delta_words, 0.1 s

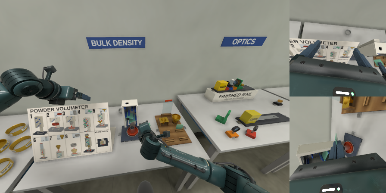R 9 447 373, -5 50 87, 38 81 -44, 1. L -334 262 390, 1 72 70, 100 1 -2, 106. Base. Camera 606, 0 54 84, 100 0 0

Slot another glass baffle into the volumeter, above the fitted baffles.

R left 24 up 15 near 6 tipaway 10 ccw 2 tipright 1 close 1 B500500500
